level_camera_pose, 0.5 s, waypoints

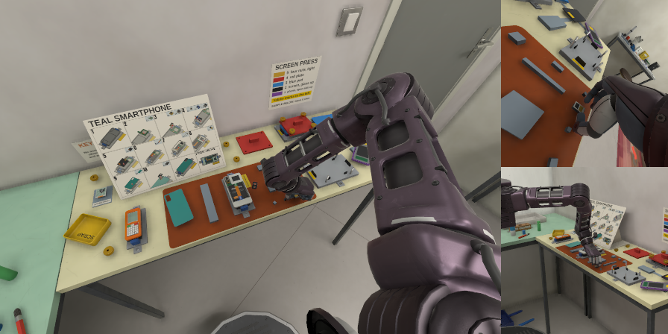R 149 571 375, 0 100 0, 93 0 36, 12, tips 14 22 91, 14 56 92, 5 36 62, -8 34 55, -18 33 50. Base. Head -20 49. Camera 581, 0 75 66, 100 0 0
R537643344500600500593500536012t500500500i500500500m500500500r500500500l500500500 B500500500 E500500

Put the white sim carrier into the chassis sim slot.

R537644344500600500593500536004t501505500i501495500m500500499r500501500
